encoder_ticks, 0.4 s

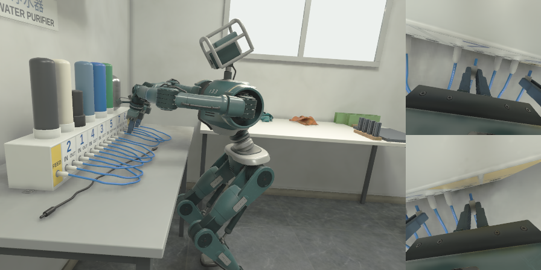R joints 100 70 -97 125 -99 83 -103, 417 -285 53, 26 -4 -96, -35 -93 -6, 12. L joints 94 -6 -92 74 -96 78 -119, 467 -154 50, 20 -17 -96, -36 -93 9, 12. Torso joints 256. Base. Camera 579 1187 363, -34 -91 -23, -94 33 7
3191,2839,942,3470,919,2994,880,12,3120,1975,1007,2891,960,2930,698,12,256,0,0,2048

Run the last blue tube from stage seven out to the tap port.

3184,2834,945,3438,916,2978,845,0,3121,1946,1005,2826,965,2935,659,0,256,0,0,2048
